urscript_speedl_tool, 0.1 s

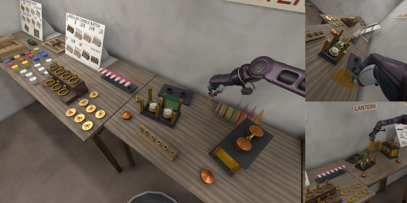R 255 423 399, -2 100 2, -79 -3 61, 0, tips 12 33 105, 14 44 106, 5 37 55, -8 35 49, -18 34 44. Base. Head 4 50. Camera 593, 0 76 65, 100 0 0

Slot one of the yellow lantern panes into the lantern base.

speedl(in_tool([0.157, 0.163, -0.063, -0.06, 0.01, -0.08]), a=5)
rq_move(254)
set_thumb([0.000, 0.000, 0.000])
set_index([0.000, 0.000, 0.000])
set_middle([0.000, 0.000, 0.000])
set_ring([0.000, 0.000, 0.000])
set_little([0.000, 0.000, 0.000])
set_base([0.000, 0.000, 0.00])
set_head([0.00, 0.00])
